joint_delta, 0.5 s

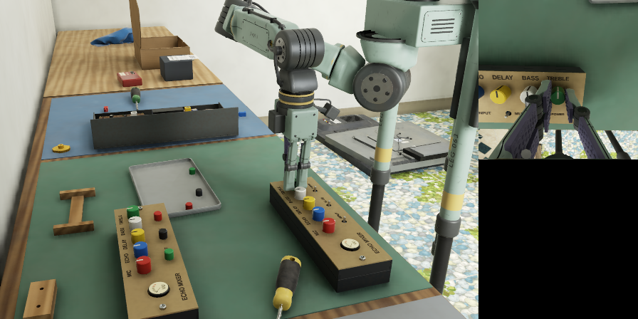R joints 44 108 -74 136 113 -88 94, 501 148 72, 1 -1 -100, 0 -100 1, 19. Torso joints 560. Base. Camera 854 943 487, -27 -88 -40, -95 30 -1

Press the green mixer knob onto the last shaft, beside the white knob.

R500500500500500500500515 B500500500
